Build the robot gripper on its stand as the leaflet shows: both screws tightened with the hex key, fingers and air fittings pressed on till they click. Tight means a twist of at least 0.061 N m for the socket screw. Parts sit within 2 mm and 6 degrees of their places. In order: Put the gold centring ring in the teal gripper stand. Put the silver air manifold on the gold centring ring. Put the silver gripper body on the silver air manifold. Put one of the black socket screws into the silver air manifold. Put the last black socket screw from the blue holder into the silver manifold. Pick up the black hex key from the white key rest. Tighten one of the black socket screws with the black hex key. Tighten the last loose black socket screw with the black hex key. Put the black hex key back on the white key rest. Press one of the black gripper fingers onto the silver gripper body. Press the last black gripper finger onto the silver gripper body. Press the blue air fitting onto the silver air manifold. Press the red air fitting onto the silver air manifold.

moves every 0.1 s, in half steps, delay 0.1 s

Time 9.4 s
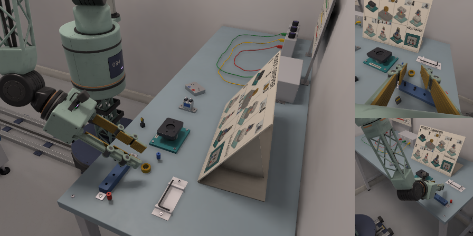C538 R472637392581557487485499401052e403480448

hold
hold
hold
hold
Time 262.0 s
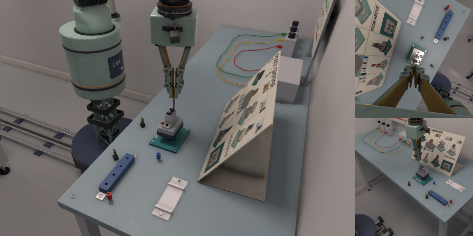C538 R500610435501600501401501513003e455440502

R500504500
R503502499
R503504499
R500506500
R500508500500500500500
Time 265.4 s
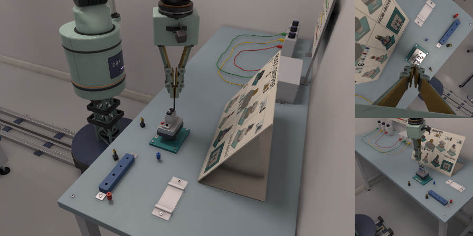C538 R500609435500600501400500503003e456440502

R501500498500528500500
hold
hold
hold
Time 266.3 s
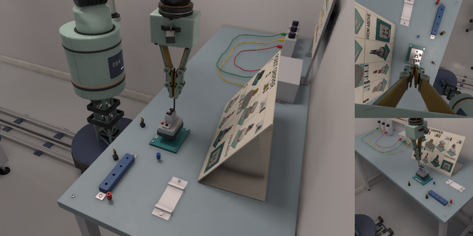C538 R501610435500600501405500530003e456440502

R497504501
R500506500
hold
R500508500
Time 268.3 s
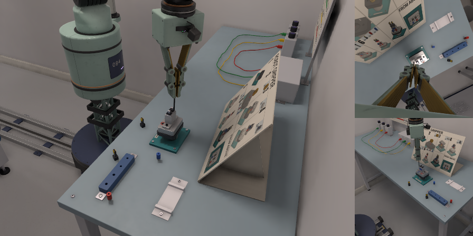C538 R500609435498600500411498454003e457440503

R501494498502576497500
R501494498502588497500
R503498499501584498500
R503500499500582500500
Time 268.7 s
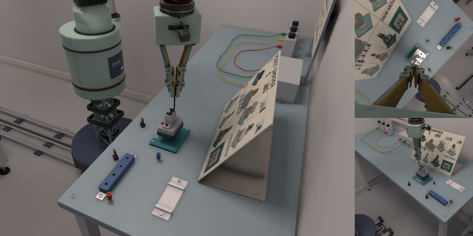C538 R501608435500600502400500496003e456439502

R503500499500582500500
R503500499498582499500
R503500499500582500500
R503500499500582500500
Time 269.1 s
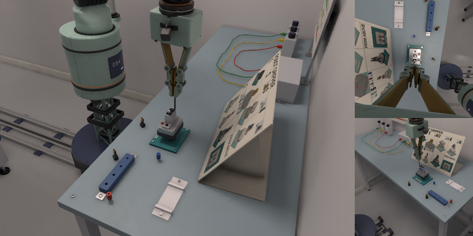C538 R501608434501600501416500554003e455439502

R503500499500582500500
R503500499500582500500
R504500498500582500500
R504500498500580500500
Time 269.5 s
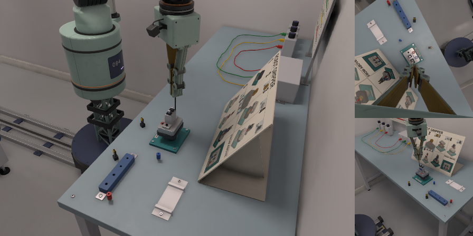C538 R502609434501600501462500593003e456439503

R503500499500580500500
R503500499500576500500
R501500498500552500500
R500500500500526500500
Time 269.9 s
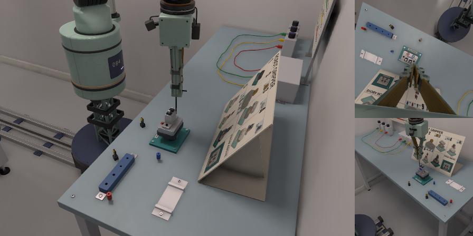C538 R502609434501600500520500598003e456439503

R500500500500512500500
hold
hold
hold
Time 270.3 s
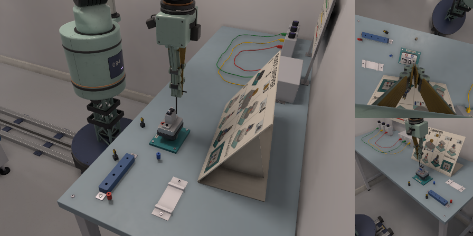C538 R503609434501600500533500595003e456439503

hold
R493502500500518500500
R488504500499530502500
R489504498500524500500
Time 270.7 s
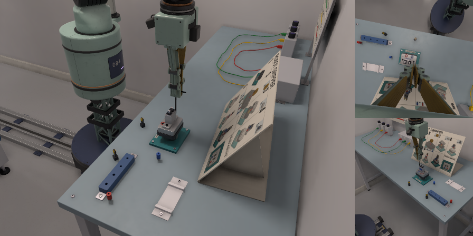C538 R502609434501600499540500591003e456439503

R496502500500512500500
hold
hold
hold
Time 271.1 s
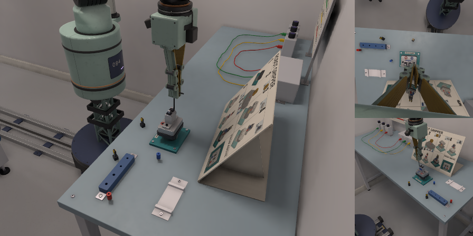C538 R501609434501600499548500588003e455439502

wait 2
R501502503
R501504503
R500504500
R500506500
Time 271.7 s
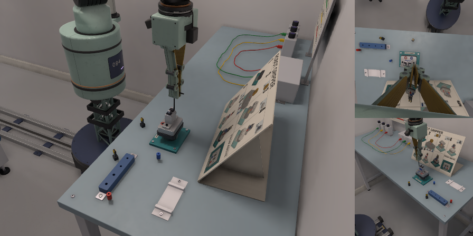C538 R501610434501600499548500588003e456439503

R500506500
hold
R500502500
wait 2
R500502500500514500500
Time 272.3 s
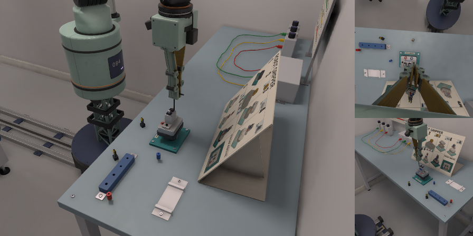C538 R501611434501600499548500588003e456440502

R500502500500530500500
R500502500500536500500
R500502500500534500500
R500502500500534500500
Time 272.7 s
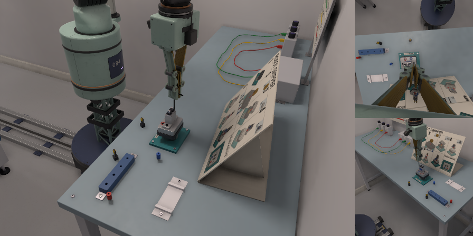C538 R501610434501600499562500579003e456440502

R500502500500534500500
R500500500500500500500
hold
hold
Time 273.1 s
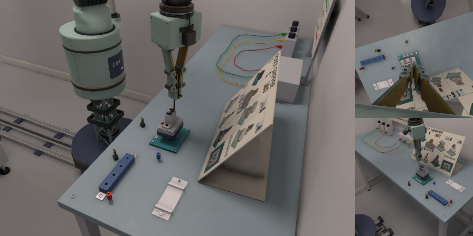C538 R501611434500600498573501569003e456440503

hold
hold
R500500500500504500500
R500500500500516500500
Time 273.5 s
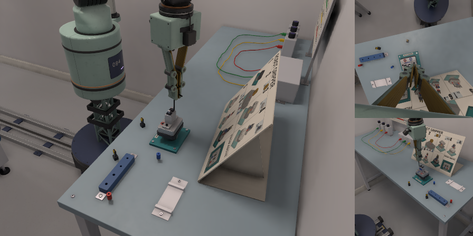C538 R501610434500600498570501571003e456440502

R500502500502530501500
R500502500503538499500
R500502500501538498500
R500500500500498500500
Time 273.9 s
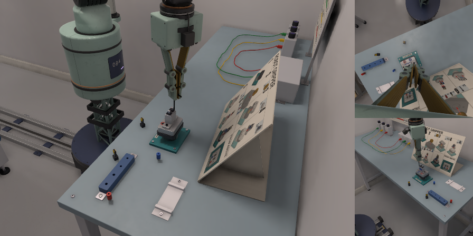C538 R501610434500600499583501555003e457440502

hold
hold
hold
hold
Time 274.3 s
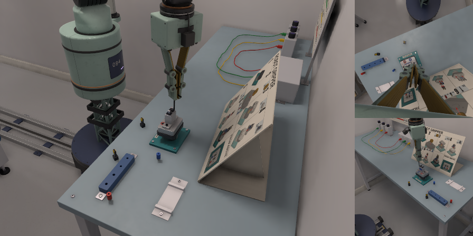C538 R501611434500600499581501559003e457440502

R500500500500492500500
R500500500500484500500
R499500502500480500500
R499500502501480498514
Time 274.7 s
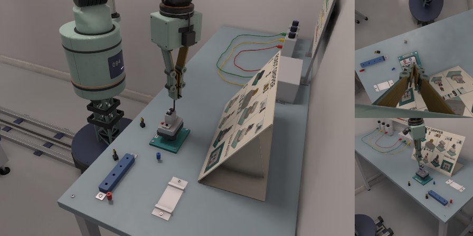C538 R501611434500600499576501565003e456440502

R500500500501486498508
hold
hold
hold
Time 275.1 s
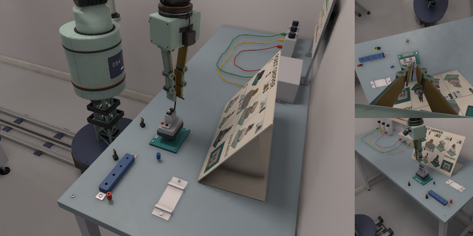C538 R501611434501600499571500571015e456440502

hold
R500498500
R500486500
R500470500501500503500
R501452503504494505500
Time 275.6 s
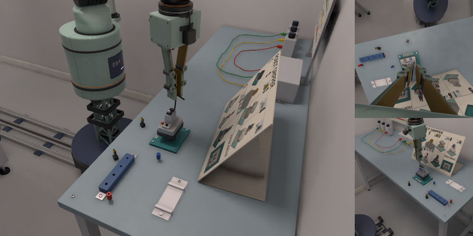C538 R501609434501600499571500571014e456439503

R504444505510486511500
R505450508519472523500
R510460511526458537520
R513472513530448551500
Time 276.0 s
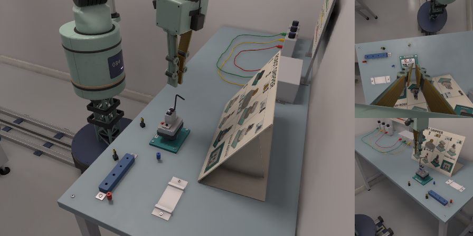C538 R501597435490599507559501580014e456438505

R512478515528440562500
R512486515522436567500
R512492515515436570500
R509498515504436573500
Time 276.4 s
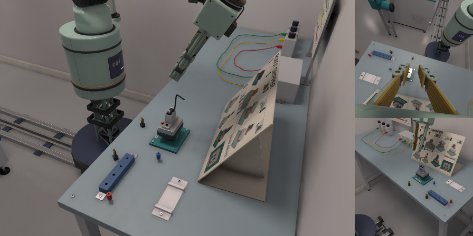C538 R504593438448585510520500598034e478452500

R510504514497434573500
R513510513488434573500
R513518510479434572500
R513534510471434569500
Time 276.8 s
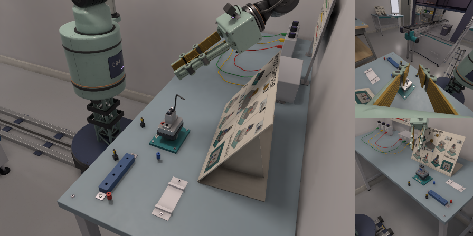C538 R506594440417551477474501597034e504467507

R512550507467434564500
R511572505467442553500
R506588501472454537500
R501582498482470522500
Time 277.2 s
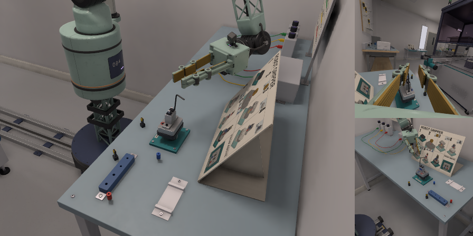C538 R508605441423507436436501577034e527488517

R497554498
R497526498499496502500
R498512499
R500506500
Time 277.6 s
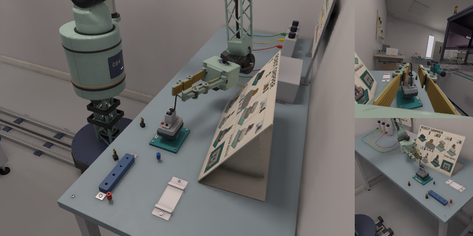C538 R507615441430497429429500570034e536504516

hold
hold
hold
hold
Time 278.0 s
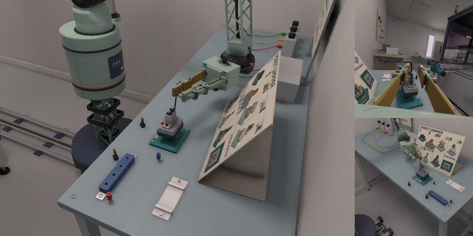C538 R507616441429498429429500571034e536505516

R495502497
R489504491503498499500
R483508482504498498500
R479508480505496496500
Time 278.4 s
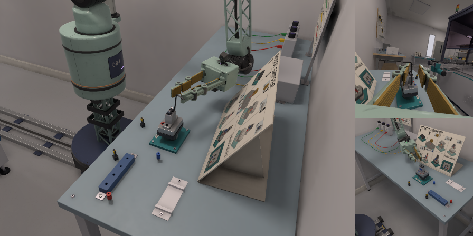C538 R506616440430499429429500570034e535504516

R483508482
R486504489
R495504492501498498500
hold
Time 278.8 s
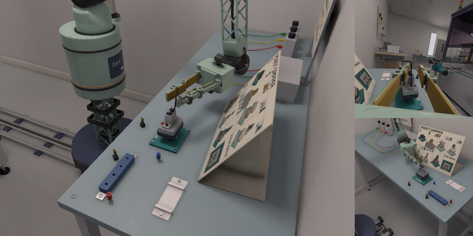C538 R502618436431501428427500569034e533503513

hold
R500500500500500500466
hold
hold
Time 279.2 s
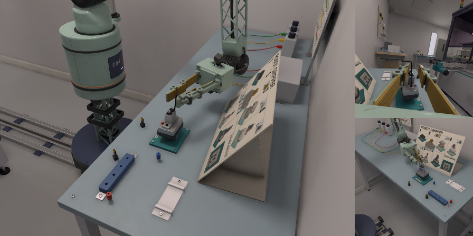C538 R502618436432502427427500568031e533503513

hold
hold
hold
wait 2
R500486500
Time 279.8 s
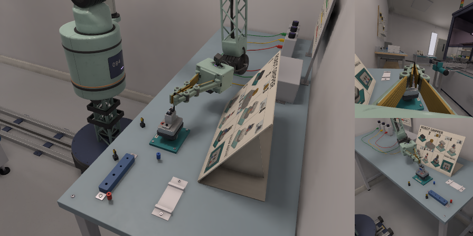C538 R502618436432502427427500568003e533503513

R500470500
R499452497504500498500
R498442487508500495500
R495442466516498486500
